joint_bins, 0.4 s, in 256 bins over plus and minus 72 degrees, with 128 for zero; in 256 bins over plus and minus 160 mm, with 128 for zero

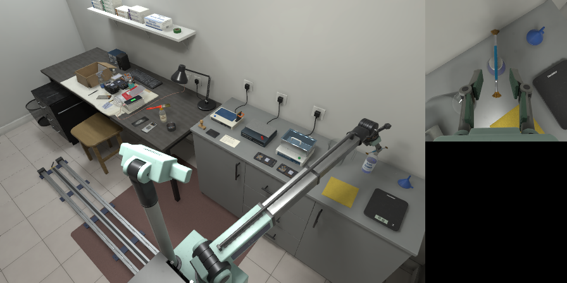R joints 13 104 266 264 -9 -71 -164, 1098 -282 1069, 50 -27 -82, -48 -88 0, 45. Torso joints 520. Base. Camera -264 -353 2153, 52 51 -69, 67 -74 -4

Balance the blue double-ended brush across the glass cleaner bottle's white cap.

126 134 114 114 127 122 129 120 128 128 128 128
